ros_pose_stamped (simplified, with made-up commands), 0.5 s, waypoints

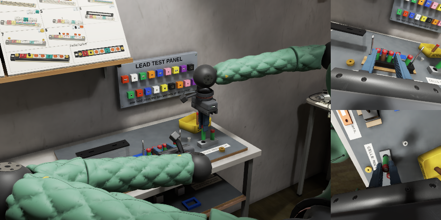R 723 -212 99, 1 0 -100, 98 -18 1, 16. L 690 24 106, 97 -18 -17, -18 -98 0, 41. Camera -71 626 656, 72 -58 -39, -64 -77 -3
right_pose: {position: {x: 0.7227, y: -0.2119, z: 0.0993}, orientation: {x: 0.769, y: 0.639, z: 0.003, w: 0.001}}
right_gripper: {position: 0.0158}
left_pose: {position: {x: 0.6901, y: 0.0239, z: 0.1063}, orientation: {x: 0.763, y: -0.070, z: 0.641, w: 0.056}}
left_gripper: {position: 0.0414}

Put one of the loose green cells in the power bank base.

right_pose: {position: {x: 0.7231, y: -0.2043, z: 0.1563}, orientation: {x: 0.769, y: 0.639, z: 0.003, w: 0.001}}
right_gripper: {position: 0.0120}
left_pose: {position: {x: 0.6903, y: 0.0236, z: 0.1062}, orientation: {x: 0.763, y: -0.069, z: 0.640, w: 0.057}}
